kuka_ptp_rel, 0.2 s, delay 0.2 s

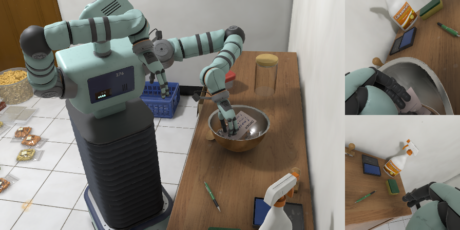R joints 152 40 -91 96 -109 98 -123, 464 57 1123, 0 0 -100, 100 0 0, 81, tips 13 -10 103, 18 89 104, 3 90 105. L joints 67 93 -52 131 77 -77 92, 507 289 880, 5 0 -100, -100 -5 -5, 17, tips 13 -25 104, 17 -56 106, 4 -54 106. Torso joints 143. Camera 1376 -331 1691, -75 35 -56, 47 88 -8

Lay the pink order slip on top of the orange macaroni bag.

L: PTP_REL {A1 0.30, A2 0.23, A3 0.20, A4 -0.06, A5 0.65, A6 -0.10, A7 -0.29}
L: GRIP(48.0)
L: SET_thumb({thumb_x 0.4, thumb_y 3.5, thumb_z 0.6})
